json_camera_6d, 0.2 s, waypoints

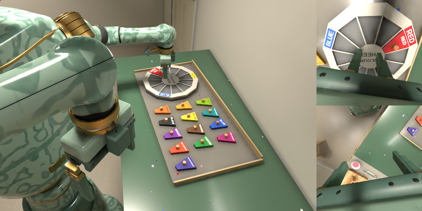R -88 111 433, 2 74 67, 51 -58 63, 110. L 33 -157 1169, 1 73 68, -1 -68 73, 34. Base. Camera 749, -1 -74 -67
{"right": {"position": [-0.088, 0.111, 0.433], "rotation": [-0.861, -0.329, 0.387, 0.508, -0.583, 0.634], "gripper": 0.110}, "left": {"position": [0.033, -0.157, 1.169], "rotation": [-1.000, 0.014, -0.003, -0.011, -0.683, 0.730], "gripper": 0.034}, "base": [0.000, 0.000, 0.000]}

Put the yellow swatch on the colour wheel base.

{"right": {"position": [-0.088, 0.111, 0.433], "rotation": [-0.861, -0.333, 0.385, 0.509, -0.582, 0.635], "gripper": 0.110}, "left": {"position": [0.053, -0.126, 1.135], "rotation": [-0.987, -0.104, 0.125, 0.162, -0.672, 0.723], "gripper": 0.034}, "base": [0.000, 0.000, 0.000]}
